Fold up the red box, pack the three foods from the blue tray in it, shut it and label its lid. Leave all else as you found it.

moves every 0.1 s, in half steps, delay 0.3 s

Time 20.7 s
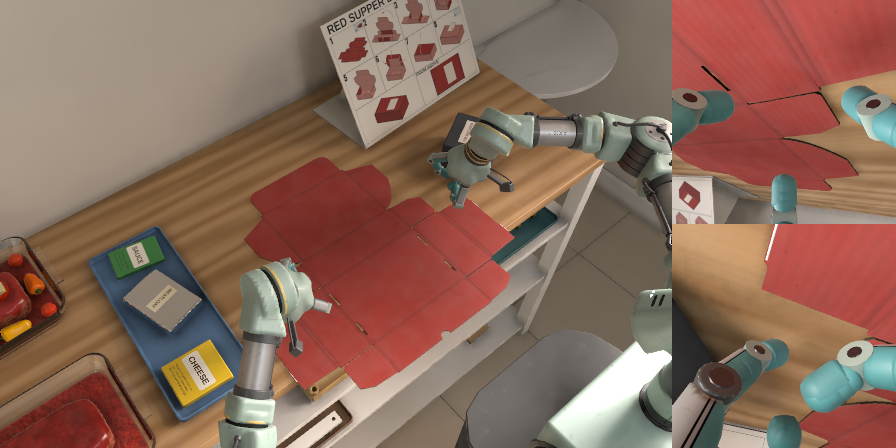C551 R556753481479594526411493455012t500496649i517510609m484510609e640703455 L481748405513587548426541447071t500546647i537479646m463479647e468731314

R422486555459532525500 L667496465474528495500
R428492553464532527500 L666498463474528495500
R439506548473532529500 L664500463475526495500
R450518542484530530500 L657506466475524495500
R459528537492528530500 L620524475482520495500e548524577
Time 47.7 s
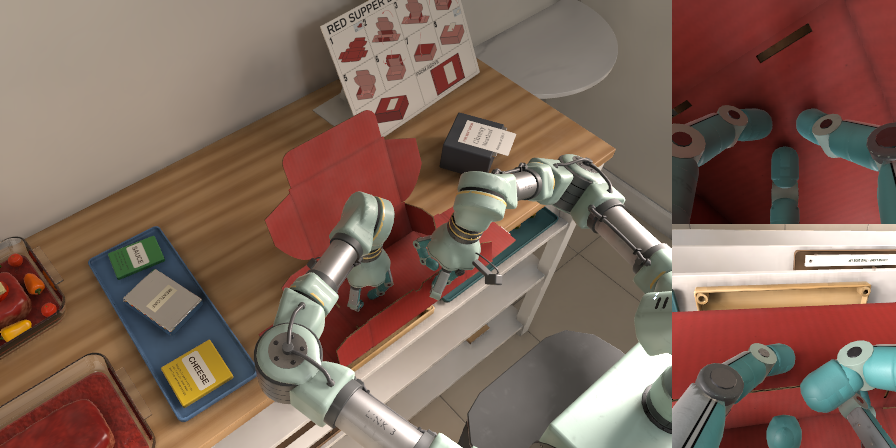C551 R542747413480598496403480484010t500499647i517510609m484510609e607719449 L508759413499600501440499580019t500518646i515491646m485492646e480702349

hold
Rt500501500
Rt500500501
Rt500499500
Rt500499500 Lm499495502
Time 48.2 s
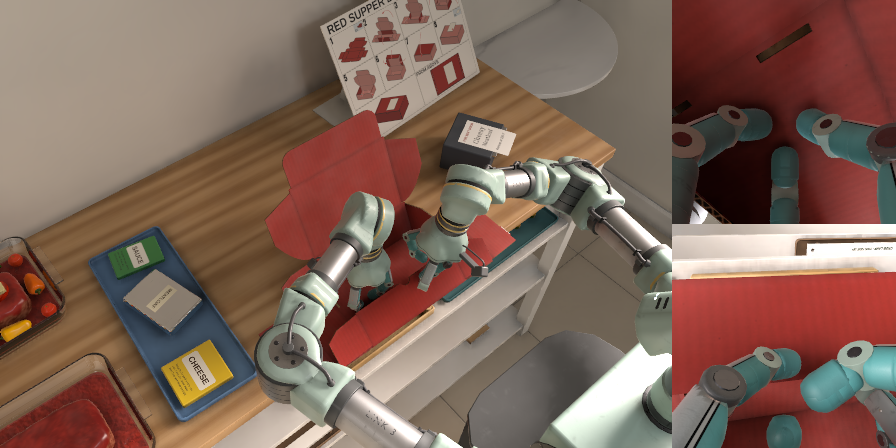C551 R538749418480598496403479485011t500503645i517510609m484510609e607720449 L508759413499600501440499580019t500518647i515491646m485492646e480702349

Rt500498501 Li503498502
Li503498503m499495503
Rt500498502
Rt500497502
hold
Rt500496502 Lt500501501i503497502m498494502
Lm498493502
Rt500496502 Li504497502
Rt500495503 Lt500502501
hold
Rt500495503 Li504497503
Lm497493503
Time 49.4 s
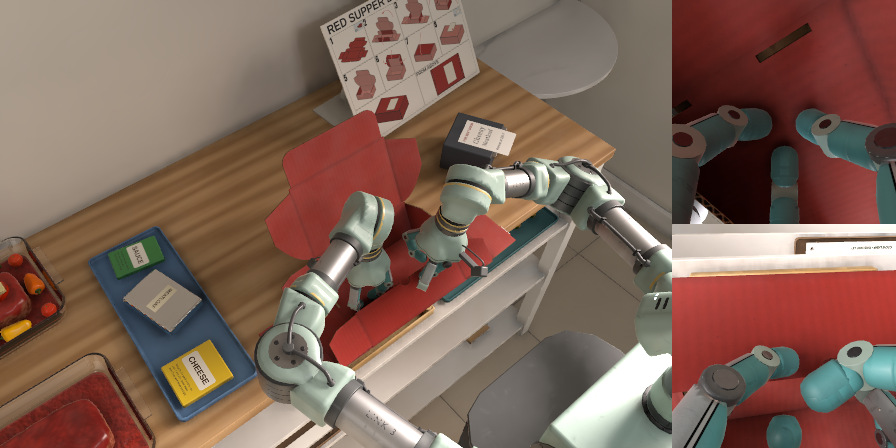C551 R538749418479598496403479485010t500502646i517510609m484510609e607720449 L508759413499600501440499580019t500517647i515491646m485492646e480702349

Rt500494503
Lt500503501
hold
Lm497492503
Rt500494504
Rt500493504 Li505496503
hold
Lm497491503
Lt500503501
Rt500492504 Lm496491503
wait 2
R519490480 Lm496490503
R537478456502498499500 Li506496503
R553478432502496499500
R562488429500494500500t500497501e504510501 Lt500504501
